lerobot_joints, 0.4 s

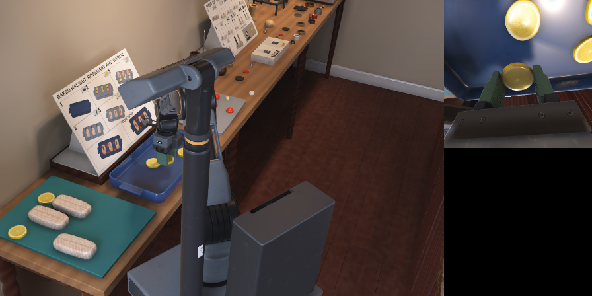R joints 21 33 97 0 51 -46, 510 -168 951, -1 1 -100, 43 -90 -1, 48. Torso joints 517. Base. Camera -683 676 1993, 61 -56 -56, -64 -76 6
{"j1.pos": 20.6, "j2.pos": 32.8, "j3.pos": 96.7, "j4.pos": 0.3, "j5.pos": 51.1, "j6.pos": -46.4, "grip.pos": 51, "t1.pos": 517.1, "forward.pos": 0.0, "left.pos": 0.0, "turn_left.pos": 0.0}

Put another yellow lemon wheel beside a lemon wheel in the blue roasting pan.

{"j1.pos": 21.7, "j2.pos": 40.0, "j3.pos": 94.0, "j4.pos": -0.1, "j5.pos": 46.1, "j6.pos": -46.5, "grip.pos": 46, "t1.pos": 517.1, "forward.pos": 0.0, "left.pos": 0.0, "turn_left.pos": 0.0}
